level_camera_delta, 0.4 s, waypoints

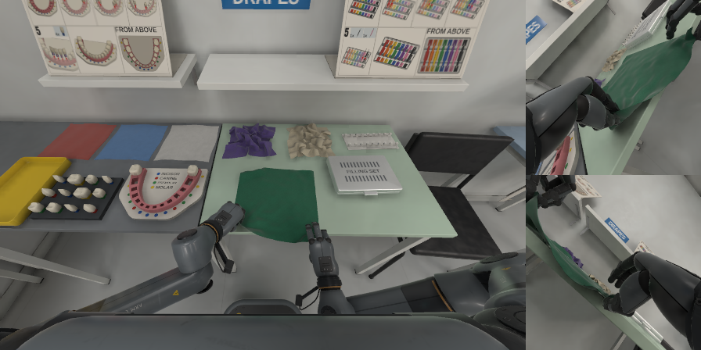R 161 619 237, 4 54 84, -15 -83 54, 30, tips 17 23 123, 26 70 125, 6 70 125, -13 40 67. L -83 592 269, 4 95 31, -51 28 -81, 0, tips 15 -39 124, 24 -52 125, 6 -53 126, -14 -43 56. Base. Head 0 52. Camera 1421, 0 79 61, 100 0 0

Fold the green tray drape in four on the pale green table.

R501499499500500499488t500506500i500493499m500494499r500500499 L500500500t505480492i499512496m500510495r500500500 B500500500
